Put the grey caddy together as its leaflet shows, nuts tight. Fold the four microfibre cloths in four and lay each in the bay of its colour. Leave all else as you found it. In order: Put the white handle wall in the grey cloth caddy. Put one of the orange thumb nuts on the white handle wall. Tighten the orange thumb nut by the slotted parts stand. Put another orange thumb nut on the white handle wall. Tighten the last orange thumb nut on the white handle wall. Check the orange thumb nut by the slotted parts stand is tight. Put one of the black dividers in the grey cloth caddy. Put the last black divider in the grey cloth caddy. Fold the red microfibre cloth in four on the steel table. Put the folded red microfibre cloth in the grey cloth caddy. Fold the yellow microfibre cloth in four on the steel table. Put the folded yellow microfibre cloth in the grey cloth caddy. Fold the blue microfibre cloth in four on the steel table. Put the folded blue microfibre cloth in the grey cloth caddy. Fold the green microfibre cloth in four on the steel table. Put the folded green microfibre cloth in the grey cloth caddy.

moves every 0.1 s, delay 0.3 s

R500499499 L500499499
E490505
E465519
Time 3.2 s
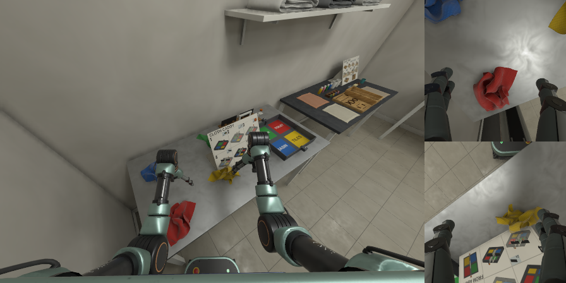C548 R546663347500600500400500498126t500425646i512574647m488574647e549624270 L453677335500600500600500501126t500575645i512426647m488426647e453629256 E499547

E432536
E405550
E396554
E409547
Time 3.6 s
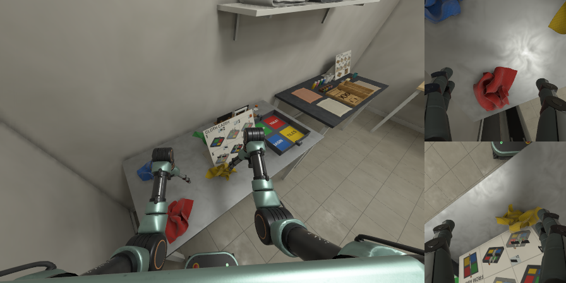C551 R533662353500600500401500488126t500425646i512574647m488574647e544623276 L442676330500600500599500512126t500575645i512426647m488426647e451627252 E493550

E440531
hold
hold
hold
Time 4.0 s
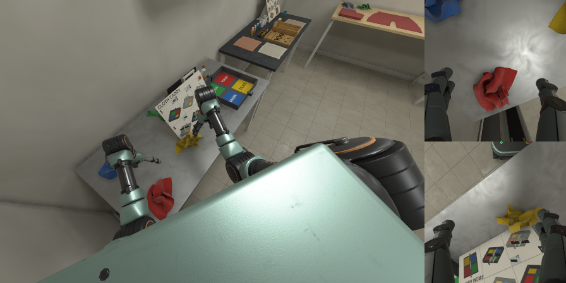C562 R484658359500600500413500451126t500425646i512574647m488574647e523619292 L408672304500600500587500549126t500575645i512426647m488426647e446623235 E471562

hold
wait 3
B501498501
B502493502
B503488504
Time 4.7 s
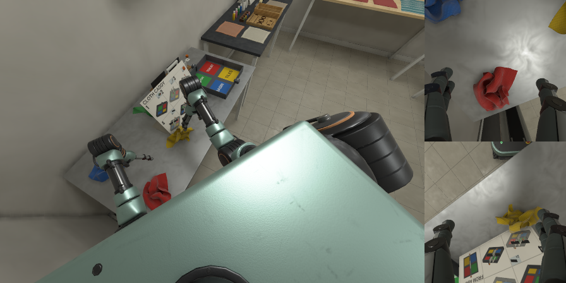C564 R478658359500600500415500447126t500425646i512574647m488574647e520618293 L405671301500600500585500552126t500575645i512426647m488426647e446623233 E468563

B504483506
B506478507
B507472509
B509467511
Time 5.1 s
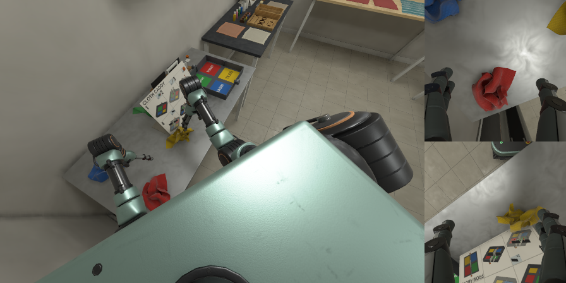C564 R479658359500600500415500447126t500425646i512574647m488574647e521618294 L405672301500600500585500552126t500575645i512426647m488426647e446623233 E468563

B510464512
B511459513
B512455515
B513450516
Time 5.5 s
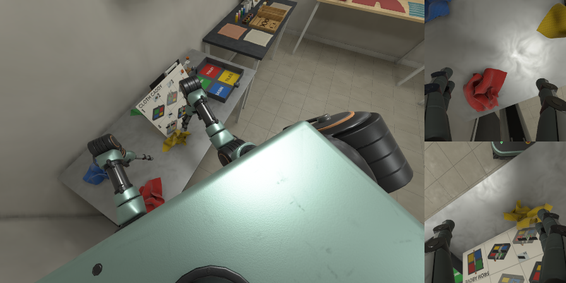C564 R479658359500600500415500447126t500425646i512574647m488574647e519618292 L405671301500600500585500552126t500575645i512426647m488426647e444623232 E468563

B514446518
B515444518
B517439520
B518437521
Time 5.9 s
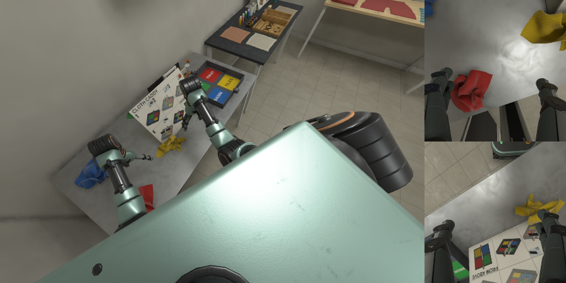C564 R478658359500600500415500447126t500425646i512574647m488574647e520618294 L405671301500600500585500552126t500575645i512426647m488426647e446623233 E468563

B518435522
B519431523
B519429523
B520428524
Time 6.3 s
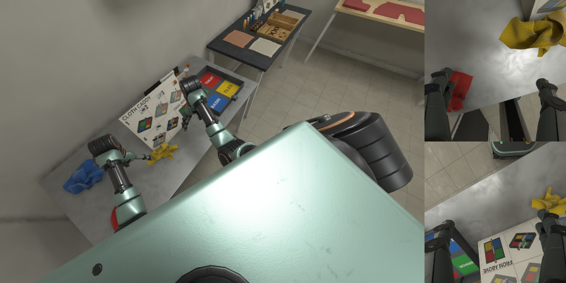C564 R478658359500600500415500447126t500425646i512574647m488574647e520618294 L405671301500600500585500552126t500575645i512426647m488426647e446623233 E468563

B520427524
B521425525
B522422526
B522423526
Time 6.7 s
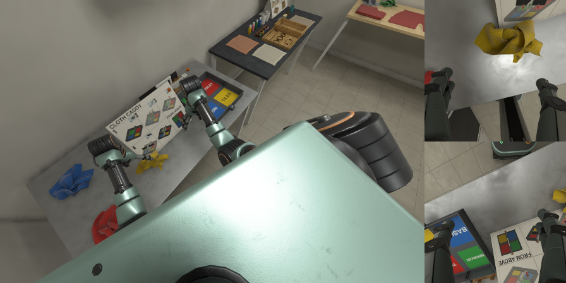C564 R478658359500600500415500447126t500425646i512574647m488574647e520618294 L405671301500600500585500552126t500575645i512426647m488426647e445623233 E468563

B521424525
B521424525
B522423526
B521425525
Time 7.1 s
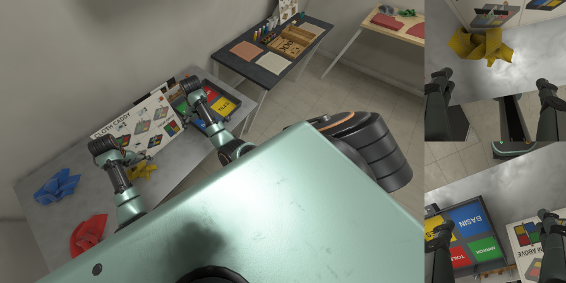C564 R478658358500600500415500447126t500425646i512574647m488574647e520618293 L405671300500600500585500552126t500575645i512426647m488426647e445623232 E468563

B521424525
B520428524
B520428524
B519430523
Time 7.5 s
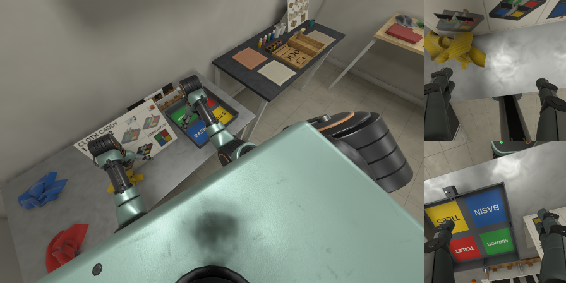C564 R478658359500600500415500447126t500425646i512574647m488574647e520618293 L405671301500600500585500552126t500575645i512426647m488426647e445623233 E468563

B518433522
B517438520
B516440520
B516443519
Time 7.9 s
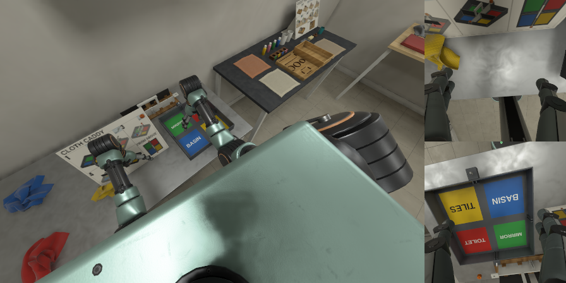C564 R478658358500600500415500447126t500425646i512574647m488574647e520618293 L405671300500600500585500552126t500575645i512426647m488426647e445623232 E468563

B515447518
B514450516
B512455515
B511458514
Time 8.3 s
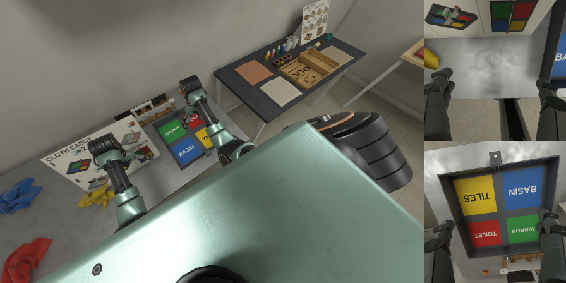C564 R478658359500600500415500447126t500425646i512574647m488574647e520618294 L405671301500600500585500552126t500575645i512426647m488426647e445623233 E468563

B510463512
B508468510
B507474509
B506477508
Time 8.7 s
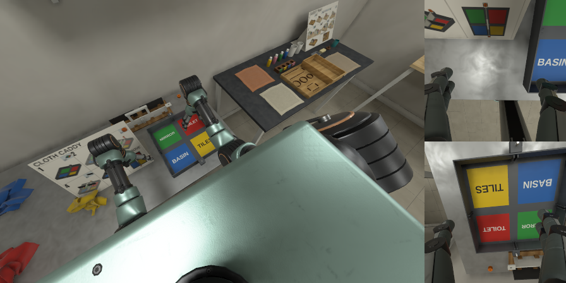C564 R478658358500600500415500447126t500425646i512574647m488574647e520618293 L405671300500600500585500552126t500575645i512426647m488426647e445623232 E468563

B504482506
B503488504
B502493502
hold
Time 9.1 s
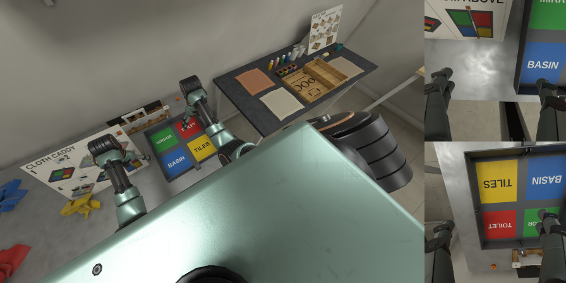C564 R478658358500600500415500447126t500425646i512574647m488574647e520618293 L405671300500600500585500552126t500575645i512426647m488426647e445623232 E468563

hold
hold
hold
hold
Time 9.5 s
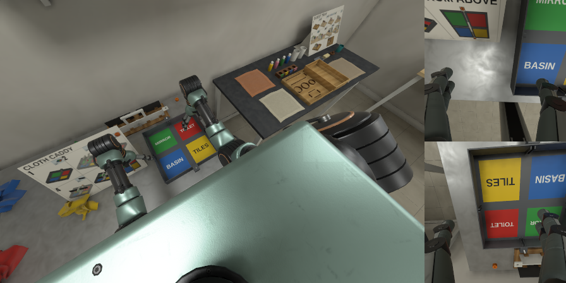C564 R478658358500600500415500447126t500425646i512574647m488574647e520618293 L405671300500600500585500552126t500575645i512426647m488426647e445623232 E468563

hold
E506498
E527488
E558474
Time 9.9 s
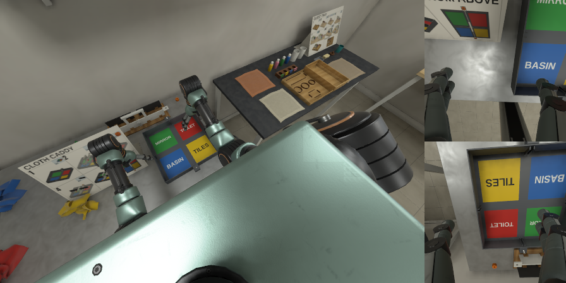C564 R478658359500600500415500447126t500425646i512574647m488574647e520618293 L405671301500600500585500552126t500575645i512426647m488426647e446623233 E468563

E588460
E604453
E600455
E574466
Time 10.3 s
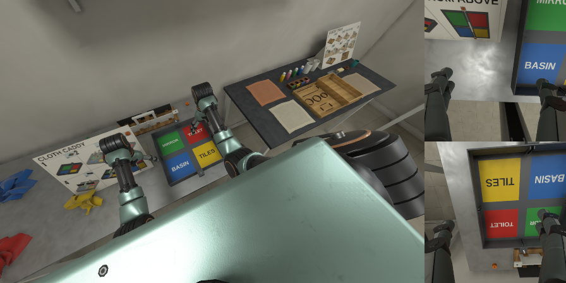C559 R501659359500600500407500463126t500425646i512574647m488574647e531620287 L419673315500600500593500536126t500575645i512426647m488426647e447624241 E479558

hold
hold
hold
hold
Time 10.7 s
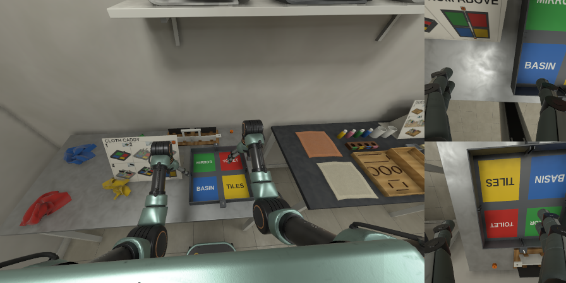C550 R545663348500600500400500498126t500425646i512574647m488574647e548623271 L453676335500600500600500502126t500575645i512426647m488426647e453628256 E499549

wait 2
R499499499500501500500t500501500i500499500m500499500 L500498499t500499500i500501500m500501500
R497500500500505500500t500509500i500491500m500491500 L500495500502500500500t500491500i500509500m500509500
R495500501500509500500t500512500i500488500m500488500 L499491500503500500500t500488500i500512500m500512500
R492500502500514500500t500511500i500489500m500489500 L499487501505500500500t500489500i500511500m500511500
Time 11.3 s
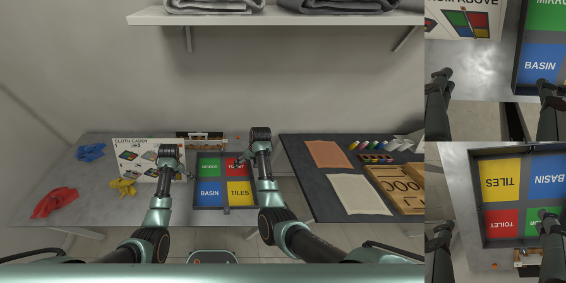C549 R548663347500600500400500500126t500425646i512574647m488574647e549623270 L455676336500600500600500500126t500575645i512426647m488426647e454628257 E500549

R490501503500516500500t500508499i500490499m500490499 L499485501505500500500t500492500i500511500m500511500
R489501504500518500500t500507500i500489500m500489500 L499489501504500500500t500493500i500511500m500511500
R491501503501517500500t500506500i500489500m500489500 Lt500494500i500511500m500511500
R494500502501511500500t500506500i500488500m500488500 Lt500494500i500511500m500511500
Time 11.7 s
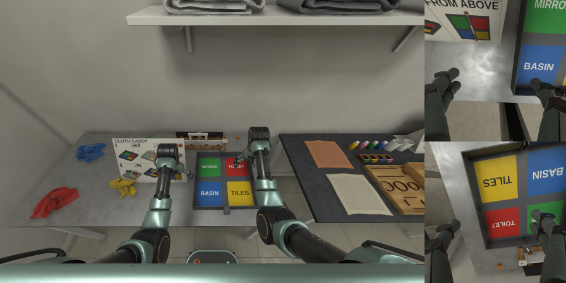C549 R546663348500600500401500511109t500436646i512562647m488562647e548623270 L455673337500600504600500500109t500564646i512437647m488437647e454628256 E500549

R498500500500504500500t500507500i500489500m500489500 Lt500494500i500511500m500511500
R500499499t500508500i500489500m500489500 Lt500493500i500511500m500511500
Rt500508500i500495500m500495500 Lt500492500i500504500m500504500
Rt500509500i500495500m500495500 Lt500491500i500505500m500505500
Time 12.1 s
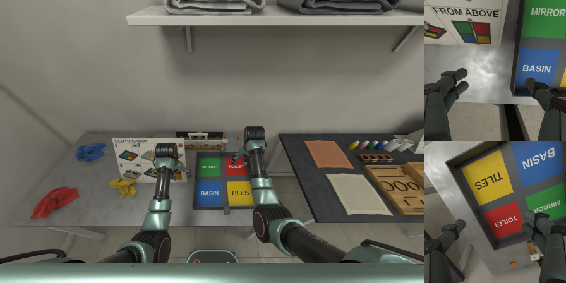C549 R542664350500600500406500533085t500445646i512548647m488548647e545622272 L454671337500600507600500500086t500555646i512452647m488452647e455628255 E500549

Rt500509500 Lt500491500
R500499498t500499500 L500498498t500501500i500501500m500501500
R500498498t500511499i500489499m500489499 Lt500495499i500507499m500507499
R500498498t500502500i500498500m500498500 Lt500497500i500501500m500501500
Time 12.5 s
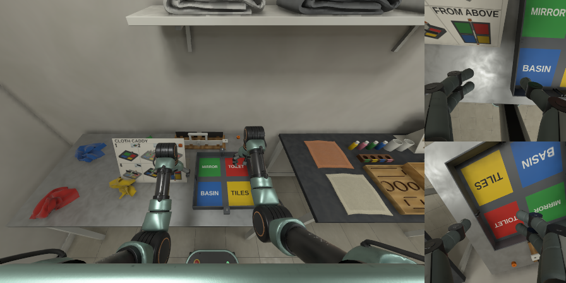C549 R542664350500600500406500533068t500455646i512540647m488540647e545622272 L454671337500600507600500500069t500546646i512459647m488459647e455628255 E500549

Rt500515498i500491499m500491499 L500499498
Rt500499500i500505500m500505500 Lt500494500i500503500m500503500
Lt500498500i500499500m500499500
hold
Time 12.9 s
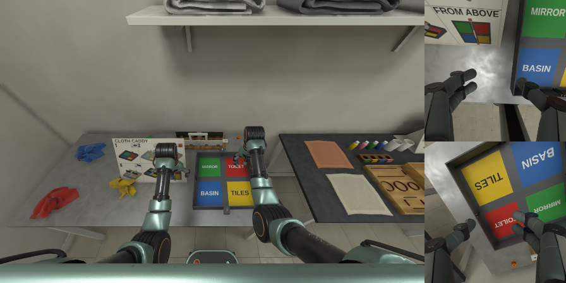C549 R542664349500600500406500533055t500462646i512534647m488534647e545622271 L454671337500600507600500500061t500541646i512463647m488463647e455628255 E500549

hold
R499500500500505500500 L499494500502500500500
R498500501500510500500 L497489502504500500500
R497500503500515500500 L496485503505500500500
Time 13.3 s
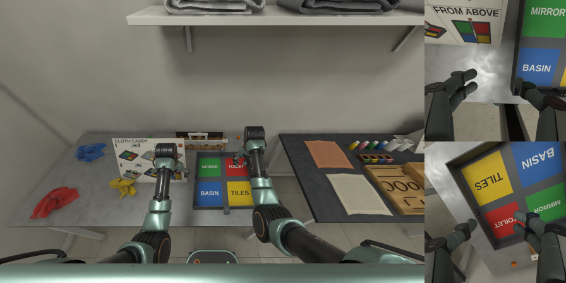C549 R542664349500600500406500533059t500461645i512537646m488537646e545622271 L454671337500600507600500500059t500538646i512463647m488463647e455629255 E500549

R496501504500517500500 L494483503506500500500
R495502504501519500500 L494481504507500500500
R495502503501519500500 L494480504507500500500
R496501503500518500500 L494481504507500500500
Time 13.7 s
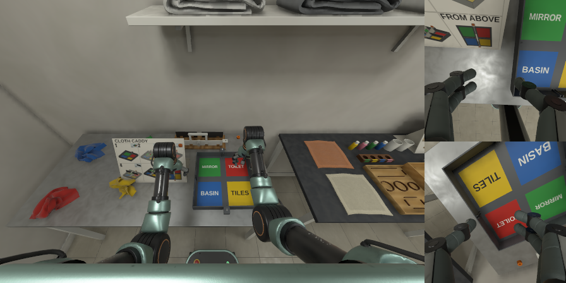C549 R541664351500600499412500547060t500461646i512538646m488538646e545621273 L453666338500599512600500500059t500539646i512462647m488462647e454629254 E500549

R496501504500519500500 L494481503507500500500
R496501504500519500500 L494481504507500500500
R496502504500518500500 L495481504507500500500
R496501504501518500500 L495481504507500500500
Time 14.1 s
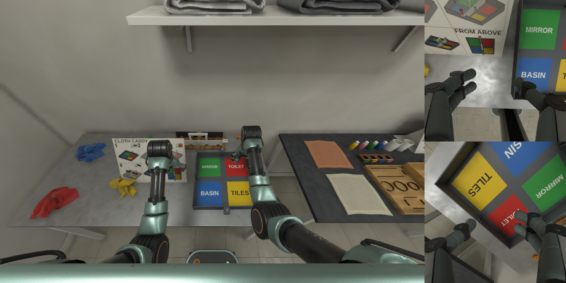C549 R540665353500600500427500569060t500461646i512538646m488538646e544620274 L451659341500597522600500500059t500539646i512462647m488462647e453629253 E500549

R496502503501519500500 L495481503507500500500
R496501503500519500500 L494481504507500500500
R496501504500518500500 L494481504507500500500
R496501504500519500500 L494481504507500500500
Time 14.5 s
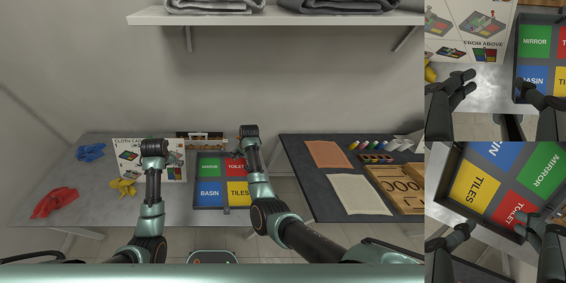C549 R538666355500600500448500586060t500461646i512538646m488538646e543619276 L448651343500595532600500500059t500539646i512462647m488462647e452630252 E500549

R496502504500519500500 L495481504507500500500
R496502503500519500500 L495481504507500500500
R496501503501518500500 L494482504507500500500
R497501503501515500500 L495485503506500500500
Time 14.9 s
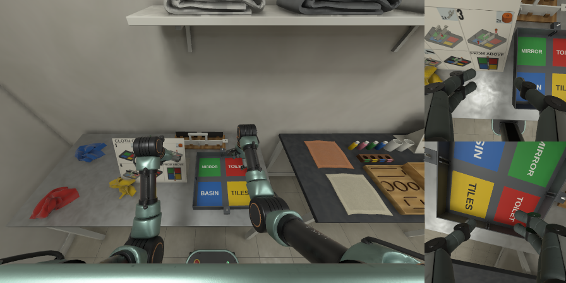C549 R536667356500600500473500596060t500461646i512538646m488538646e543617278 L446644345500591541600500500059t500539646i512462647m488462647e449630252 E500549

R497500502501511500500 L497488502505500500500
R499500500500506500500 L498493500
hold
R501499499
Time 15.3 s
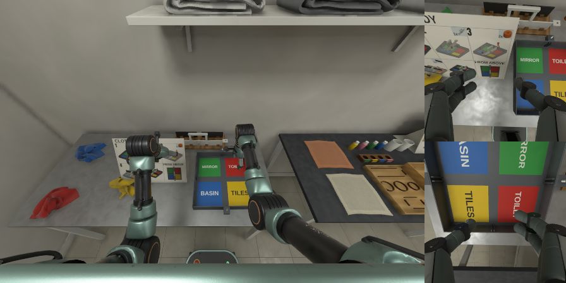C549 R535668358500600500496500600060t500461646i512538646m488538646e542616279 L444637347500587549600500500059t500539646i512462647m488462647e447630252 E500549

L501499499
R500499499
B504504500
B511510500
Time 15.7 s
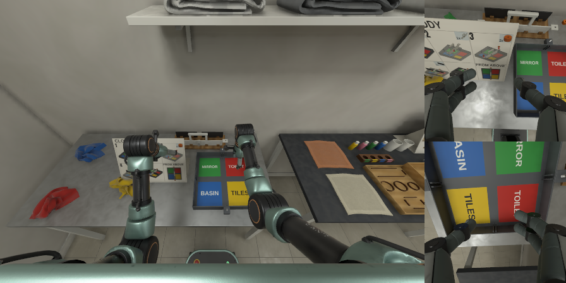C549 R534668358500600500500500600060t500461646i512538646m488538646e542616279 L444636347500587550600500500059t500539646i512462647m488462647e446630252 E500549

B519517500
B527524500
B535531501
B541537501
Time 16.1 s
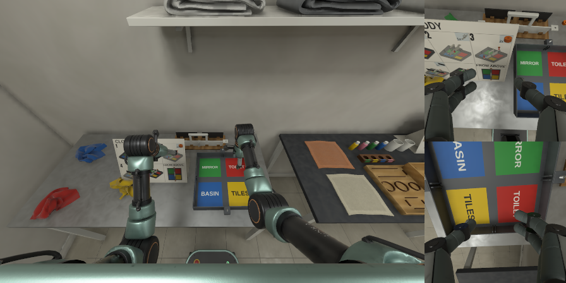C549 R534668359500600500499500600060t500461646i512538646m488538646e540616282 L443636348500586550600500500059t500539646i512462647m488462647e444630256 E500549

B546541501
B549544500
B553546500
B554548501
